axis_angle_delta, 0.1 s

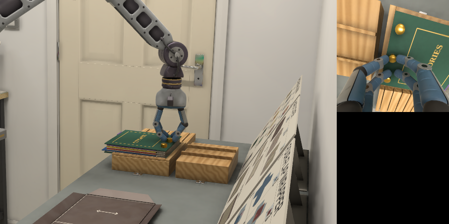R 578 -547 909, 0 0 -100, -26 97 0, 14, tips 19 -15 147, 18 15 147, -18 10 145, -18 -11 145. Camera -889 -939 1304, 94 26 -21, 27 -96 4

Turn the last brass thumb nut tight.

position: 0.0 -0.8 0.0; rotation: 0.00 0.00 -1.00 23.5; gripper: 0.0; thumb: 0.0 1.1 -0.5; index: 0.0 -1.5 -0.7; middle: 0.0 -1.1 -0.6; ring: 0.0 1.1 -0.6
